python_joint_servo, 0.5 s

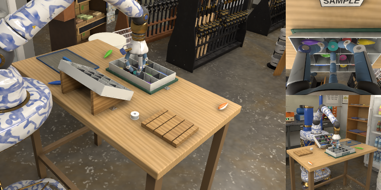R joints 17 48 15 77 -13 56 -60, 615 -76 57, 1 1 -100, 50 87 1, 30, tips 0 -24 146, 20 11 146, -20 11 146. Torso joints 502. Base. Camera -213 -868 647, 63 56 -53, 70 -72 6
arm.servo_j([0.297, 0.843, 0.258, 1.350, -0.224, 0.972, -1.046])
arm.gripper.move(0.030)
arm.move_thumb(0.000, -0.024, 0.146)
arm.move_index(0.020, 0.011, 0.146)
arm.move_middle(-0.020, 0.011, 0.146)
torso.move(0.502)
base.move(0.000, 0.000, 0.000)

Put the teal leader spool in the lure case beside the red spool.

arm.gripper.move(0.037)
arm.move_thumb(0.000, -0.026, 0.146)
arm.move_index(0.024, 0.013, 0.146)
arm.move_middle(-0.023, 0.014, 0.147)
